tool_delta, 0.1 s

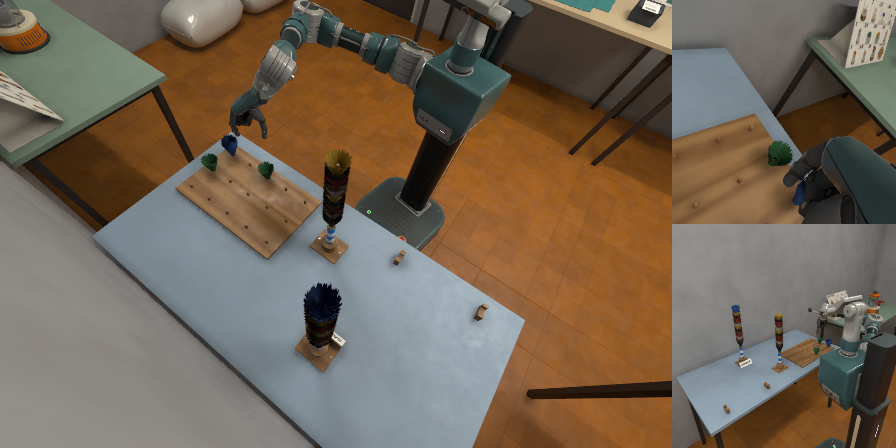R -209 691 692, 5 99 -15, -99 6 10, 43, tips 15 7 125, 15 87 125, 6 43 74, -10 40 66, -21 39 60. Base. Camera 898, 6 87 49, 100 -6 0

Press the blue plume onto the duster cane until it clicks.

R469539525496495512500t500500500i500500500m500500500r500500500l499500500 B500500500
